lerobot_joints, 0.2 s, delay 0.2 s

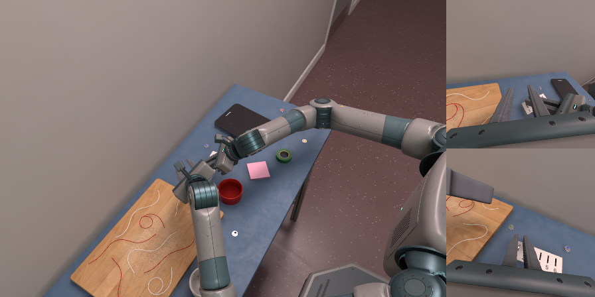R joints 70 18 -73 93 -143 73 53, 781 24 61, 66 23 -71, 33 -94 0, 13. L joints 55 30 -37 103 -128 69 42, 778 110 166, 66 -51 -55, -29 -85 44, 38. Torso joints 667. Base. Camera 308 614 1049, 35 -55 -76, -86 -51 -2
{"right_j1.pos": 70.5, "right_j2.pos": 17.8, "right_j3.pos": -72.8, "right_j4.pos": 93.2, "right_j5.pos": -143.4, "right_j6.pos": 73.1, "right_j7.pos": 53.1, "right_grip.pos": 10, "left_j1.pos": 55.4, "left_j2.pos": 30.4, "left_j3.pos": -37.4, "left_j4.pos": 103.1, "left_j5.pos": -128.0, "left_j6.pos": 69.2, "left_j7.pos": 42.3, "left_grip.pos": 30, "t1.pos": 667.3, "forward.pos": 0.0, "left.pos": 0.0, "turn_left.pos": 0.0}

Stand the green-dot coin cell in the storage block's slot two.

{"right_j1.pos": 72.6, "right_j2.pos": 21.4, "right_j3.pos": -73.7, "right_j4.pos": 86.9, "right_j5.pos": -126.1, "right_j6.pos": 56.5, "right_j7.pos": 27.2, "right_grip.pos": 10, "left_j1.pos": 55.4, "left_j2.pos": 30.4, "left_j3.pos": -37.4, "left_j4.pos": 103.1, "left_j5.pos": -128.1, "left_j6.pos": 69.2, "left_j7.pos": 42.3, "left_grip.pos": 30, "t1.pos": 667.2, "forward.pos": 0.0, "left.pos": -0.1, "turn_left.pos": 0.0}
